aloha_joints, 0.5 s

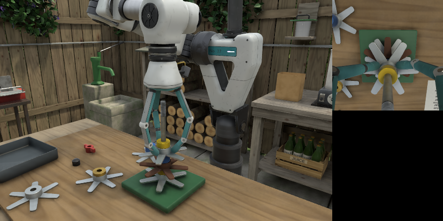R joints 117 9 -99 103 110 -81 26, 500 124 119, 0 0 -100, 42 91 0, 34, tips 0 -23 200, 21 12 200, -21 12 200. Torso joints 291. Base. Camera 873 512 376, -67 -68 -29, -71 70 -1
[2.042, 0.149, -1.724, 1.796, 1.921, -1.408, 0.455, 0.20, 0.000, -0.023, 0.200, 0.021, 0.012, 0.200, -0.021, 0.012, 0.200, 0.291, 0.000, 0.000, 0.000]

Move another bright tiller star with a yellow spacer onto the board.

[2.064, 0.151, -1.696, 1.779, 1.950, -1.440, 0.444, 0.11, 0.000, -0.001, 0.192, -0.006, -0.003, 0.189, 0.007, -0.004, 0.188, 0.291, 0.000, 0.000, 0.000]
